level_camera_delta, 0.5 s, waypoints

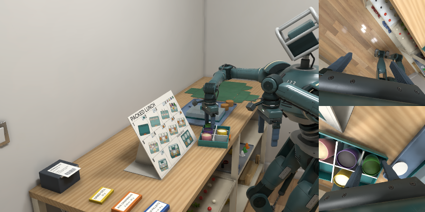R 255 699 1630, 1 100 1, -32 0 95, 58. L 394 531 1107, 0 100 0, -10 0 99, 110. Base. Camera 751, -1 34 94, 100 3 0

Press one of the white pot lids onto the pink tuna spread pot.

R501485502501500501502 L500500500500500500500 B500500500
